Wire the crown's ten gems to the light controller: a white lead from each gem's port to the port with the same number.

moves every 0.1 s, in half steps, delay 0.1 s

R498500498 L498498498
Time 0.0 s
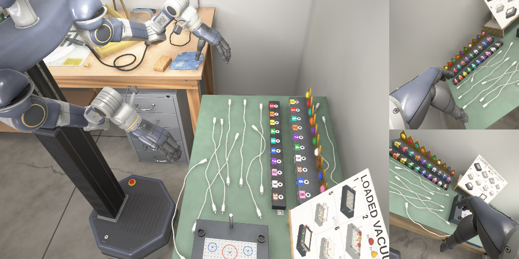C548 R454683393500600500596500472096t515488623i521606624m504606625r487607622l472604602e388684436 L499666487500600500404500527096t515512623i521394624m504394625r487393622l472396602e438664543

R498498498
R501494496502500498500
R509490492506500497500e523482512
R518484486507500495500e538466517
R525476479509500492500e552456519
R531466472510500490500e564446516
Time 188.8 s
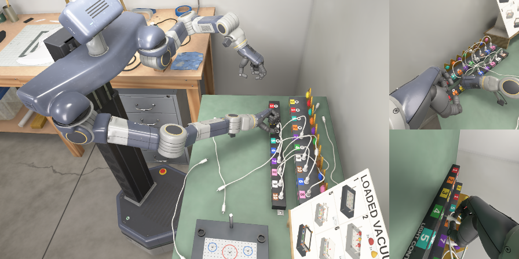C548 R567742459584545471535494594001t520534606i519556608m507545562r490543556l478542551e460686405 L538693484491597476407500536017t517475607i517431607m507456574r490460566l479461559e476670567

R498500496
R498500496
R497502499
R496504500
R497504499
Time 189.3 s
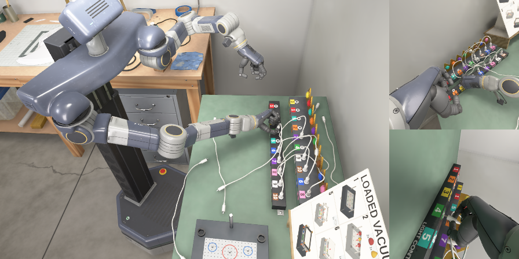C548 R568743459584545471535494594001t520534606i519556608m507545562r490543556l478542551e460688405 L538693484491597476407500536017t517475607i517431607m507456574r490460566l479461559e476670567

R497502499
R496504500
Rt500505498i501494497
R497502499t500506497i501493496
Rt500508497i502492496
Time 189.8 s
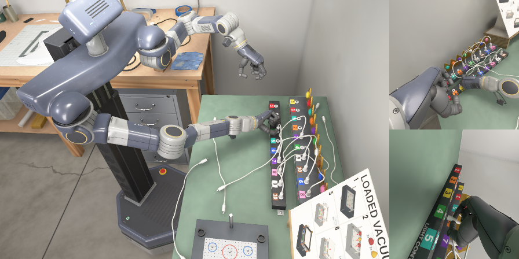C548 R568744459584545471535494594001t519534606i519556608m507545562r490543556l478542551e459689405 L538693484491597476407500536017t517475607i517431607m507456574r490460566l479461559e476670567

Rt501509496i502491495
Rt501510495i502490494
Rt501511495i502488493
Rt501513493i502487491
R496502502t502517490i504483488
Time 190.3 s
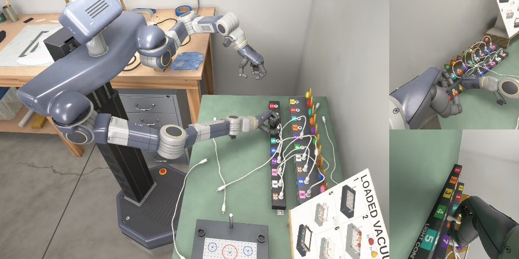C548 R568744459584545471535494594000t519535606i519556608m507545562r490543556l478542551e459689406 L538693484491597476407500536017t517475607i517431607m507456574r490460566l479461559e476670567

R495504504t502518490
R495506504t502519489i503481487
R495510504
R495514503
R492516502
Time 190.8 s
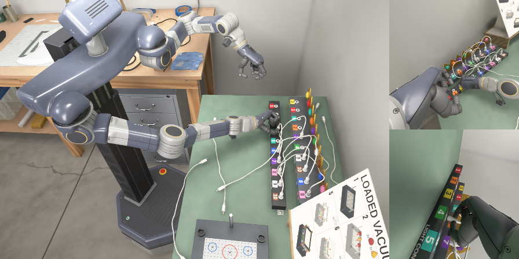C548 R568745459585545471535494593000t517535606i519556608m507545562r490543556l478542551e459691407 L538693483491597476407500536017t517475607i517431607m507456574r490460566l479461559e476670567

R494520501
R494520501
R493520499
hold
R494510501
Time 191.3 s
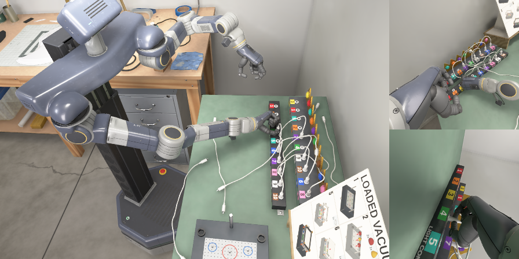C548 R568746459585544471535494593000t516535606i519556608m507545562r490543556l478542551e458693408 L537693484491597476407500536017t517475607i517431607m507456574r490460566l479461559e476670567

R494502501
R494500501
hold
hold
hold
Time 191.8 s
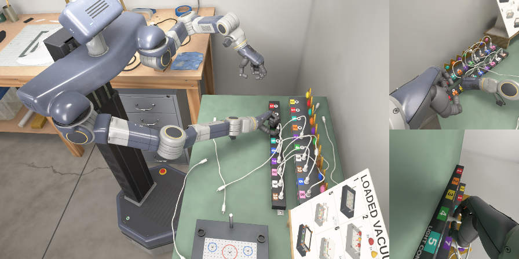C548 R568746459584545471535494593000t517535606i519556608m507545562r490543556l478542551e459691407 L538693484491597476407500536017t517475607i517431607m507456574r490460566l479461559e476670567

R496500502t502514492i502485491
R495498503t501505497i501495497
Rt500499500i500501500
R496498500t500498500i500502500
R496496500t500496502i499503500
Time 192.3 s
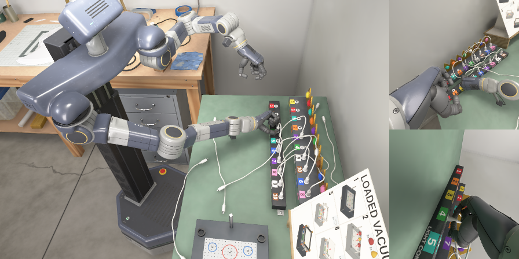C548 R568746460584545471535494593002t517534606i519557609m507545562r490543556l478542551e459691407 L538693483491597476407500536017t517475607i517431607m507456574r490460566l479461559e476670567

R492492502t500495501i499504499
R485486505t500491499i498512499m500499505r500498504l501498503
R473482509t500494499m500499506l500499503
R461476512i499507500m500501507r500498507l500499504e508466476
R451470515m500500506r500499504l500499502
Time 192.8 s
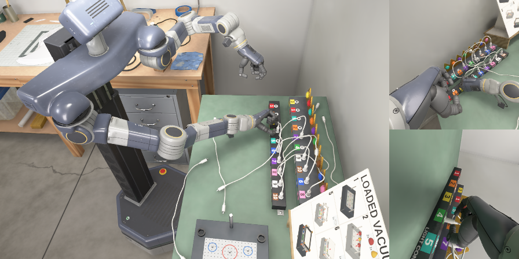C548 R563743461584545471535494594016t517525606i517569608m507544567r490541559l478541554e460686402 L538693484491597476407500536017t517475607i517431607m507456574r490460566l479461559e476670567

R449464514m500500505r500500504l501498504
R450462511500502500500m500499504r500500502l501499504
R451452495511508499500r500500502
R448440479523516498500r500500502e492482446
R440424463530524499500l500500501
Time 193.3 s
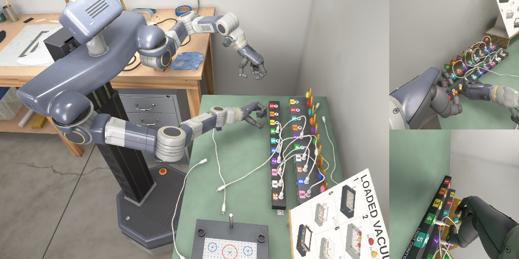C548 R550732463583546470539489592017t517525606i517569608m507544574r490541564l479539559e460678391 L538693484491597476407500536017t517475607i517431607m507456574r490460566l479461559e476670567

R431414453535526503500r500499501 L493500495
R426416443537528507500 L474512484498492501500
R422428431537530509500e463490424 L453528467494484501500
R422446418538530510500e455494420 L434540454492480502500
R425462405537530513500e444508421 L423546446492476502500
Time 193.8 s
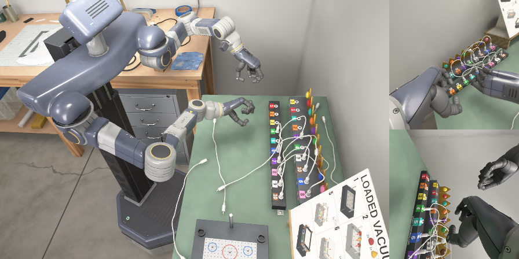C548 R531713448573561468560464571017t517525606i517569608m507544574r490540566l478539559e451675369 L531698479492596472404500529017t517475607i517431607m507456574r490460566l479461559e475672568

R427474400536532516500e435514420 L424548444490476503500
R428478397536532516500e429508426 L429544445490478503500
R430480396535532517500e419510428 L439536456492480502500
R430480396533532517500e412506434 L453528467494484501500
R430480396534532519500e404502440 L471514481
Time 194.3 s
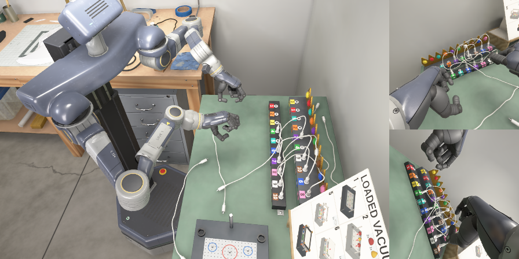C548 R510707420554580474582456537017t517525606i517569608m507544574r490540566l478539559e429677348 L513709465497593464400501509017t517475607i517431607m507456574r490460566l479461559e482678563

R430480396532534520500e400498444 L488506493500496500500
R428478397531534518500e393496454
R428480397528534517500e385496460
R429482394528534516500e380494472
R429482394527534514500e376496482
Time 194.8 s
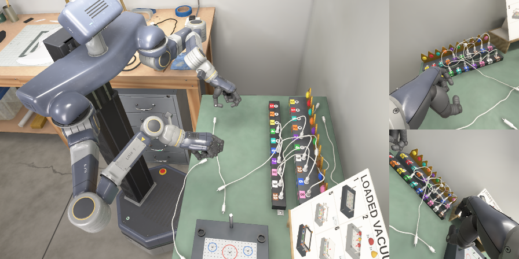C548 R490703393533593485594466499017t517525606i517569608m507544574r490540566l478539559e399677337 L511711463498593463400501506017t517475607i517431607m507456574r490460566l479461559e484678561

R427480395526532512500e374502497
R428480397525532510500e377504508
R428482397522532509500e383506516
R426484398521530507500e396506528
R426484398523530507500e403508534
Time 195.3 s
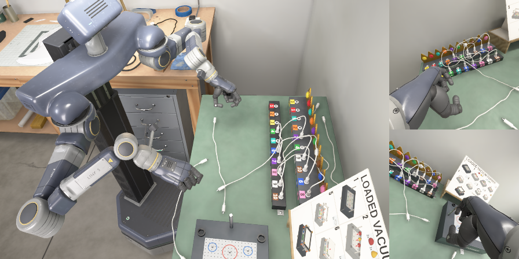C548 R470698365522598499591480464017t517525606i517569608m507544574r490540566l478539559e366678340 L511711463498593463400500506017t517475607i517431607m507456574r490460566l479461559e484678561

R426484398523530507500e417506536 L498498501
R428484402521528507500e435502531
R434484410520524506500e455500526
R444488421519520507500e467496518
R454490438516518506500
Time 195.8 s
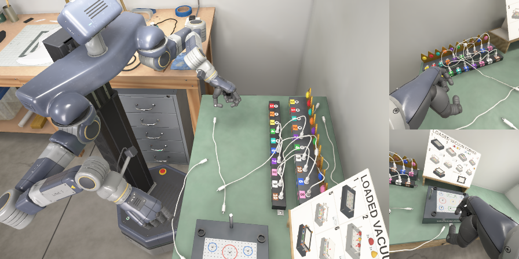C548 R451694339518597515579495439017t517525606i517569608m507544574r490540566l478539559e349679348 L511711463498593463400500506017t517475607i517431607m507456574r490460566l479461559e484678561

R473494467
R491498491
hold
hold
hold
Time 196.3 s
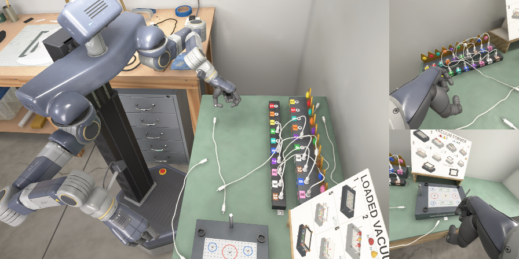C548 R447693333517597519576500435017t517525606i517569608m507544574r490540566l478539559e348679349 L511711463498593463400500506017t517475607i517431607m507456574r490460566l479461559e484678561

hold
hold
R499500503
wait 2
R499498503
hold
L497506484503514505500
L494518452511536513500
